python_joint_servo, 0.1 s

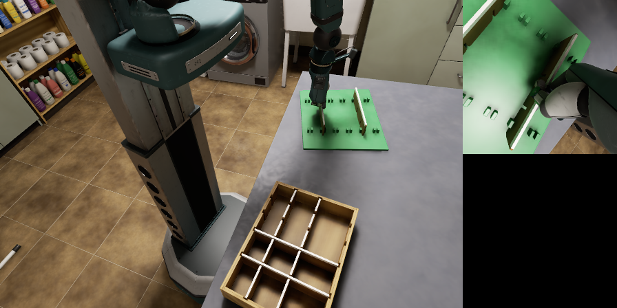R joints -55 64 106 15 126, 290 364 43, -24 51 -83, 23 -80 -55, 0, tips 37 74 98, 20 55 125, 5 40 64. Torso joints 876. Base. Camera 557 -426 671, -45 51 -73, 82 56 -11
arm.servo_j([-0.966, 1.123, 1.846, 0.267, 2.207])
arm.gripper.move(0.000)
arm.move_thumb(0.037, 0.074, 0.098)
arm.move_index(0.020, 0.055, 0.125)
arm.move_middle(0.005, 0.040, 0.064)
torso.move(0.876)
base.move(0.000, 0.000, 0.000)

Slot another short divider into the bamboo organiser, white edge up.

arm.servo_j([-0.966, 1.100, 1.861, 0.275, 2.209])
arm.move_thumb(0.026, 0.076, 0.097)
arm.move_index(0.022, 0.053, 0.125)
